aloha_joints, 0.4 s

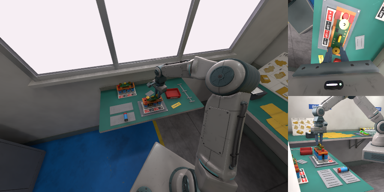R joints -17 39 36 94 -26 56 85, 462 363 124, -1 0 -100, 39 92 0, 24. Torso joints 487. Base. Head 32 50. Camera -11 191 694, 55 34 -76, 53 -85 0
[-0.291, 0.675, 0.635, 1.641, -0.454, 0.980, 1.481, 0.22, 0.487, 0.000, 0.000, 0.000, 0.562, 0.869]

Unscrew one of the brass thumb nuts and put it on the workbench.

[-0.166, 0.747, 0.836, 1.643, -0.610, 1.035, 0.729, 0.17, 0.487, 0.000, 0.000, 0.000, 0.561, 0.869]
